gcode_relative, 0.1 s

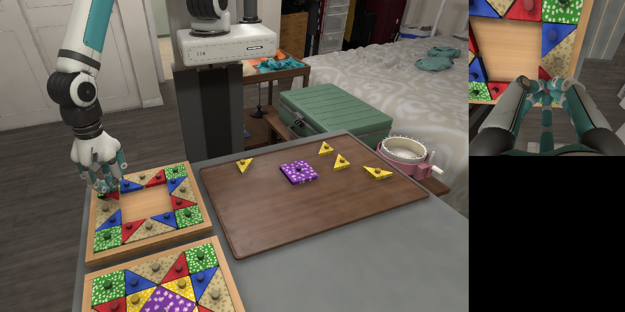R 513 -359 75, 0 0 -100, -70 -71 0, 10, tips 0 -13 146, 12 -4 146, 8 10 146, -7 10 146, -12 -4 146. Base. Camera 1124 -172 537, -80 18 -58, 25 97 -4

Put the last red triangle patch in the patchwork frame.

G91 G1 X0.1 Y0.7 Z-0.1 A0.0 B0.0 C0.0 S0.0
